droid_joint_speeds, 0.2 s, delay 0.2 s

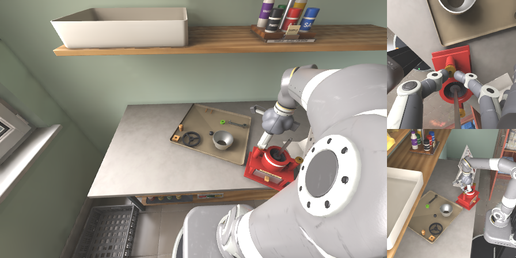R joints 30 -10 2 121 -23 81 -8, 371 -164 1025, 0 0 -100, 73 -68 0, 9, tips 0 -17 175, 30 120 161, 0 15 177, -30 121 160. Torso joints 635. Base. Camera 20 154 1504, 68 -3 -73, -4 -100 0

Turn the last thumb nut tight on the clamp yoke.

[-0.22, 0.01, -0.20, -0.01, -0.03, 0.00, -1.89, 0.91, 0.000, 0.009, 0.001, 0.000, 0.000, 0.000, 0.000, 0.000, 0.000, 0.000, 0.000, 0.000, 0.000, 0.000, 0.000, 0.00]
